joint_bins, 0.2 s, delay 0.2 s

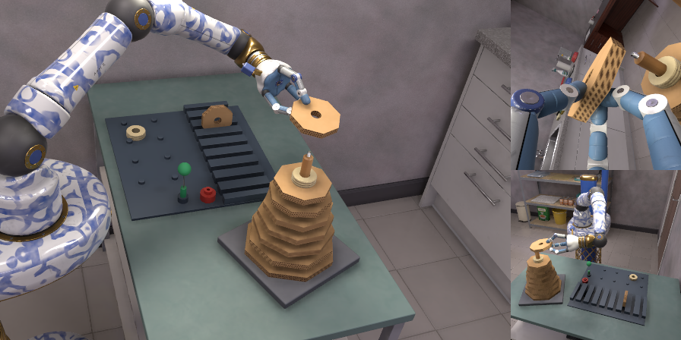R joints -35 58 -20 66 -64 87 -58, 656 6 365, 23 -97 -11, 0 11 -99, 9, tips 0 -18 146, 6 7 143, -6 7 143. Torso joints 579. Base. Camera 43 -947 1091, 37 68 -63, 91 -39 11

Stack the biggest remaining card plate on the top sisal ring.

127 128 126 136 124 126 134 0 128 128 128 128 128 128 128 128 128 128 128 128 128
